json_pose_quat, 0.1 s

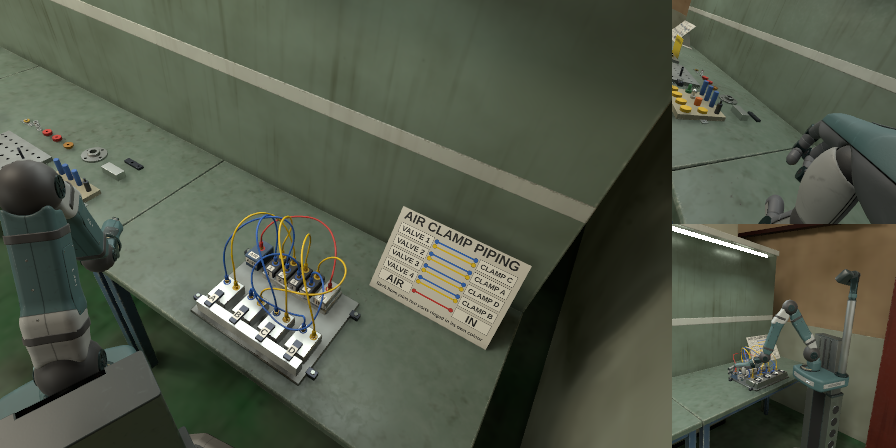R 534 -165 187, 46 3 -89, 73 -59 35, 25, tips 16 19 107, 16 74 107, 6 44 74. Base. Camera -505 -118 1156, 54 -48 -70, -59 -80 9
{"arm": {"position": [0.534, -0.165, 0.187], "rotation": [0.093, 0.864, 0.446, 0.217], "gripper": 0.025, "thumb": [0.016, 0.019, 0.107], "index": [0.016, 0.074, 0.107], "middle": [0.006, 0.044, 0.074]}, "base": [0.000, 0.000, 0.000]}

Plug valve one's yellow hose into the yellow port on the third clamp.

{"done": true}
